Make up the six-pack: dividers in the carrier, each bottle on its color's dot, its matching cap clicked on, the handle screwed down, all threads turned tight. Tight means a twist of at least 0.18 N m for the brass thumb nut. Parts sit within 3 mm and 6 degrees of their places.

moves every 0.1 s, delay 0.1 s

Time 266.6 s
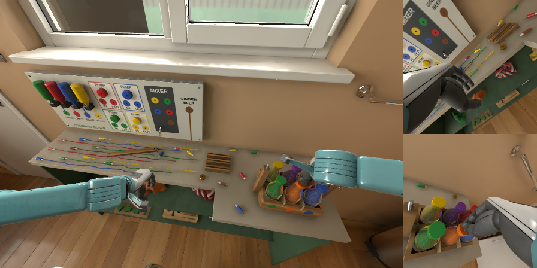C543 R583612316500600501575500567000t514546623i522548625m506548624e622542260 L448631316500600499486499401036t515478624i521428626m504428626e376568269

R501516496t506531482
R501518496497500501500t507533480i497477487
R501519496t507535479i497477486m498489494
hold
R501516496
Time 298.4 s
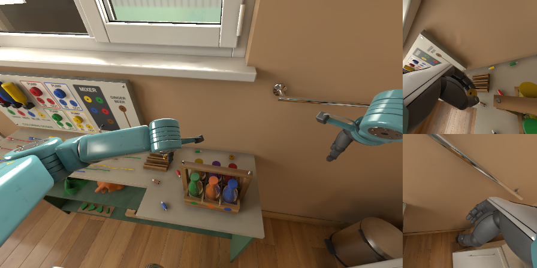C543 R595583322500600500574500567040t515520624i521574626m504574625e626532251 L469603335500600500550500414018t514470624i521439625m505436625e410563304

L528485492e526468515
L518500495t502487496i500509497e517481508
L509508498t502489498i500508498m500504499e508491504
hold
L501501500500501500500t502489497
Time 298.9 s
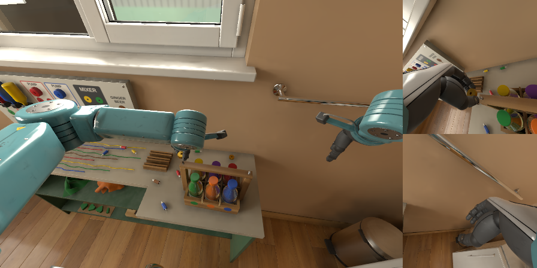C543 R595584322500600500574500567040t515520624i521574626m504574625e626532251 L481597332500600500550500413018t514470624i522439625m505436625e421548312

hold
hold
hold
L499502500
L499504499499500499500e498496500
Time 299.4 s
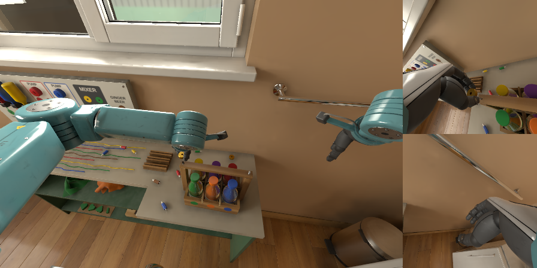C543 R595583322500600500574500567040t515520624i521574626m504574625e626532251 L482597332500600500549500413018t514471624i522439626m504436625e421548312

L499507499e499495500
L500508500e500495501
L500510500e501497501
L500510500e502496501
L500509500e502497500
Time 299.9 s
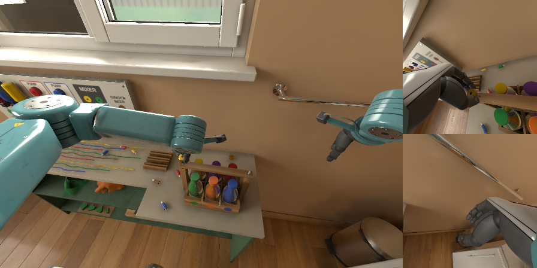C543 R595583322500600500574500567040t515520624i521574626m504574625e626531251 L481601332501600500549499413018t514471624i522439626m504436625e421546312

L500507500e502498500
L500505500e502499500
Le501498501
L500500500
hold
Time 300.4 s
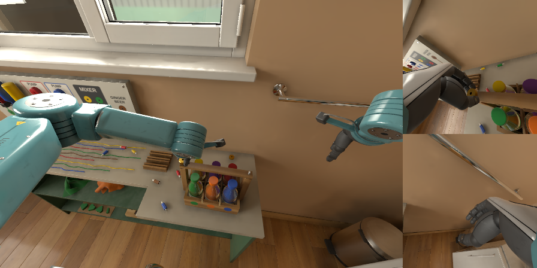C543 R595583322500600500574500567040t515520624i521574626m504574625e626532251 L481604332501600500549499413018t515471624i522439626m504436625e422545312

hold
hold
hold
hold
L501501500e503494501
L501503500e504493501
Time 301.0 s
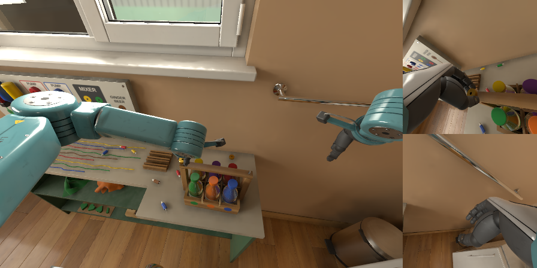C543 R595583322500600500574500567040t515520624i521574626m504574625e626531251 L481604332501600500549499413018t515471624i522439626m504436625e422544312

L501504500e503494501
L500504499
hold
Li499508497m500505498
hold
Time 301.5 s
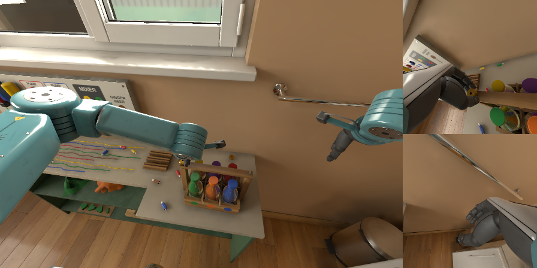C543 R595583322500600500574500567040t515520624i521574626m504574625e626531251 L482605332501600500549499413018t515470624i521439626m504436625e423542313

Lt502487497i499510497
Lt502486496i499510496m500506498
Lt502485496i499511496
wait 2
L500500499500500501500
L500500499500501501500
L501500499500508500500
L500500499500517500500
L500500498500529500500
L500500498500538500500t501488497i499509497m500505498e468488491
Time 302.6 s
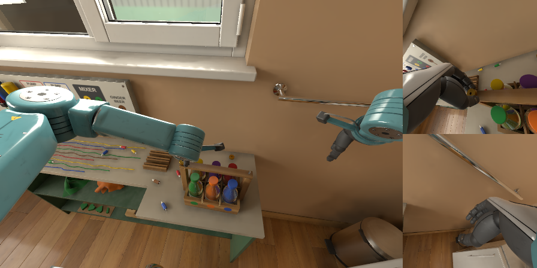C543 R595583322500600500574500567040t515520624i521574626m504574625e626531251 L482605332500600500539500408018t515470624i521439625m504436625e420541312

L500500498500543500500t501486496i499510497
L500500498500544500500t501485496i499511497m500506498
L499500498500544500500e465490484
L499500498500544500500i500511496
L498500498499544500500
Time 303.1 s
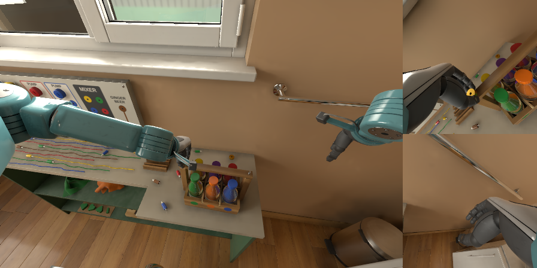C543 R595583322500600500574500567040t515520624i521574626m504574625e626532251 L482606331500600500467500406018t515470624i521439626m503437625e403536306

L498501498499543500500e484484489
L498501498499539499500
L498501499500533499500e503474499
L498500499500529500500e508477502
L498500500500528501500e504495502
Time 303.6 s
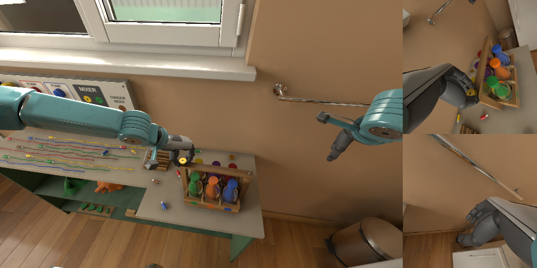C543 R595583322500600500574500567040t515520624i521574626m504574625e626531251 L481606330500600500413500450017t515470624i521439625m503436625e396527301

L498500501500527500500e498518501
L498500501500527500500t501486496e496530501
L498500501500532501500i499510497
L498500500500539500500
L498500501500543500500i499511496
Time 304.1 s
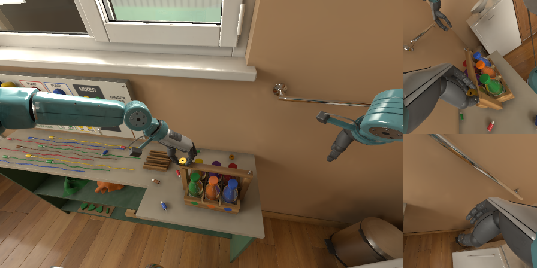C543 R595583322500600500574500567040t515520624i521574626m504574625e626531251 L481605330499600500400499498018t515470625i521439625m503437625e397533302

L498500501500545500500
L498500501500545500500
L498500502500545500500e538506516
L499500502500545501500
L499500502500544501500
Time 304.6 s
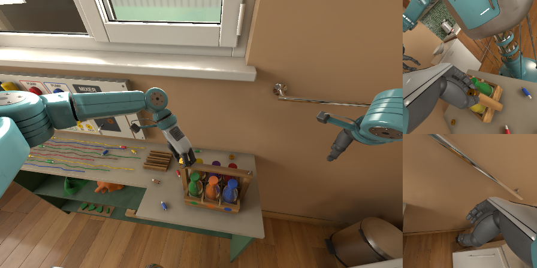C543 R595583322500600500574500567040t515520624i521574626m504574625e626531251 L480606331501600500428501569017t515470625i521439625m503437625e410542309

L499500502501544501500e540500510
L500500502501544500500t499486495m501506497e541494509
L500500502500538500500t499489497i499509497m501505498
L500500502500528501500
L501500501501516501500t499487496
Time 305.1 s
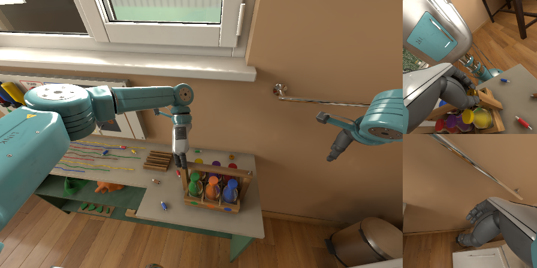C543 R595583322500600500574500567040t515520624i521574626m504574625e626531251 L479606331501600499495501600018t515470624i521439625m504437625e430541314

L501500501501507500500t500485496i500510497
hold
Lm500506498
Li499511496
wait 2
L501500500500497500500t500491498i499507498m501504499
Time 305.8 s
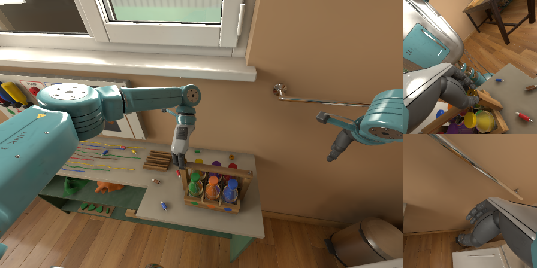C543 R595583322500600500574500567040t515520624i521574626m504574625e626531251 L480606332500600500510500600018t514470624i521439625m504436625e433541314

L501500500500494500500t500498500i500502500m500501500
L502500500500489500500t500501500i500499500m500499500
L503500500500482500500t500501500i500499500m500499500e489498499
L502500500500470500500t500502500i500498500m500498500
L501500499501459500500t500502500i500498500m500497500
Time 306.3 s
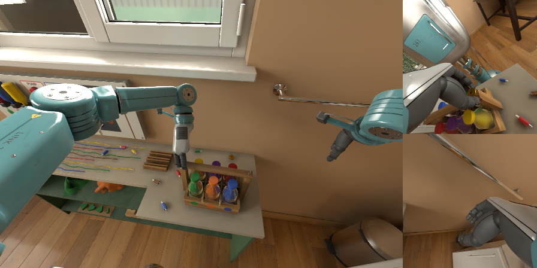C543 R595583322500600500574500567040t515520624i521574626m504574625e626532251 L480606332500600500490500599022t514472625i522436626m504435626e431541314

L500500499500451500500t500505499i500494499m500494499e454498490
L500500499500446499500t501504499i499494499m500496499
L500500500500444499500t501502500m500498500e450492483
L500500499500444499500i500499500
L500499499500447499500
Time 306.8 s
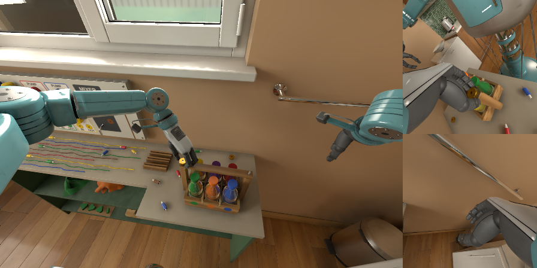C543 R595583322500600500574500567040t515520624i521574626m504574625e626532251 L480606331499600500415499553032t515476624i521430625m504429625e409540309

L501500499500451500500e475476486
L501500500500458500500e489468492
L501499500500466499500
L501499500500471499500
Re500500499 L501500499499474499500e501486498
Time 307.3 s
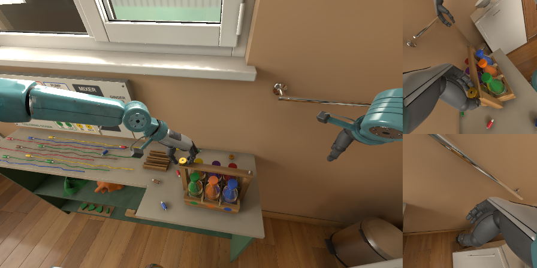C543 R595583322500600500574500567040t515520624i521574626m504574625e626531251 L480605331499600501402499480032t515476625i521430625m504430625e398527302

L501501498499473500500e492511496
L501501499500468500500e487530496
L500501502501462500500e491536498
L500498504501457499500
L501499502501451499500
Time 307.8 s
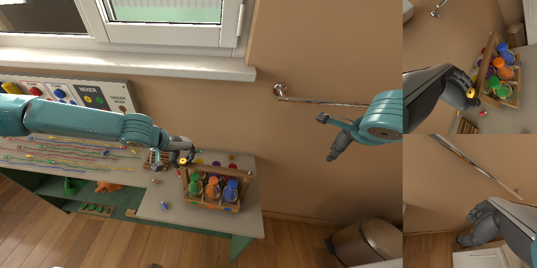C543 R595583322500600500574500567040t515520624i521574626m504574625e626533251 L481606331499600499428499431032t515476625i521430625m504430625e395533301

L502499502501446500500e531516518
L502500502500443500500
L501500501500445500500t500495500i500503501m500505500e547511520
L500500500500451500500t500494500
L500500500501460501500t500494500i500505500m500505500
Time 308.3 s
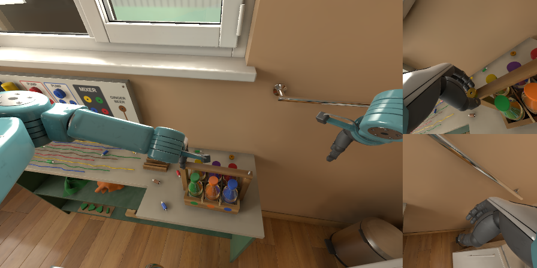C543 R595583322500600500574500567040t515520624i521574626m504574625e626533251 L481606331501600500514500401027t515474625i521432626m504432625e410542309

L500501500500471501500t500497499m500501499e528505507
L500501500500483501500t502485496i499511497m500505498e518495505
Re499496501 L500500500500496501500t503473489i499518493m501509496
L500500500500508501500t505467486i499521492m501511496e496490500
L500500500500519500500t505470487
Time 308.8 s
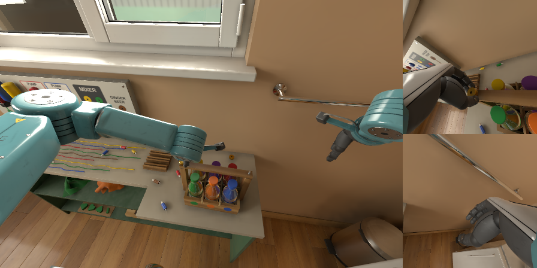C543 R595583322500600500574500567040t515520624i521574626m504574625e626532251 L481606331500600500546500411018t514469624i522436625m504436624e422543312

L499499500500531500500t504471488
L500500501499544500500t503474490i498518494m500509497
L500500500499554500500t502476491i498516494m500508497
L499499500500558500500t502479492i498513495m500506498
L499500500500557499500t501483494i498510496m501504498e460487479
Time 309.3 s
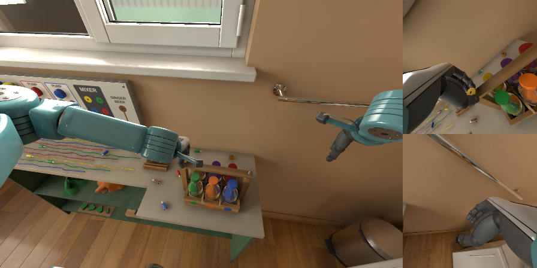C543 R595584323500600500574500567040t515520624i521574626m504574625e626532251 L481606331499600499478499403017t516469624i522437625m503437624e407539308

L499500500500552499500t500485495i498509497m501504499
L499500499500547500500
L500500500500541500500t500483495i499511497
L500500500499534499500t500481494i499514496m501506498
L500500501500531499500
